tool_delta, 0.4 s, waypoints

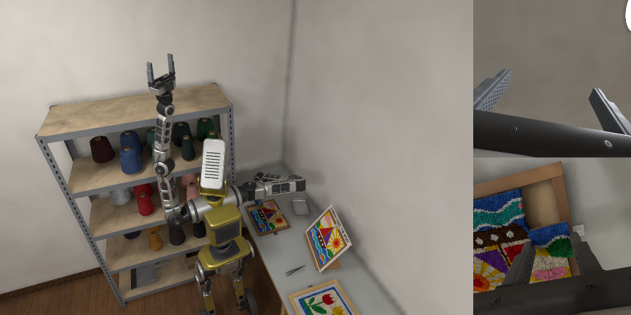R 119 1397 1454, 0 100 0, -31 0 95, 49. L -306 318 1116, 8 -100 -6, -47 1 -88, 110. Base. Camera 1473, -2 58 82, 100 3 0

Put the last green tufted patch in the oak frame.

R503491510500500500495 L501500500500500500500 B500500500
